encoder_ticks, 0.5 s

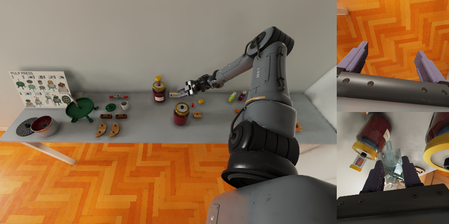R joints 7 106 -75 90 24 13 56, 353 -699 215, 71 2 -70, -49 72 -49, 37. L joints 25 4 5 79 43 -102 137, 564 343 150, 11 -10 -99, 8 -99 10, 94. Torso joints 549. Base. Head -68 54. Camera 188 -68 873, 22 -55 -81, -93 -38 0
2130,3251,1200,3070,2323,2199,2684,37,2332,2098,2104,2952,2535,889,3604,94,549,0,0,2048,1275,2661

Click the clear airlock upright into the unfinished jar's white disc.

2179,3268,1080,3155,2489,2096,2872,28,2332,2098,2103,2952,2535,889,3604,94,548,0,0,2048,1275,2661
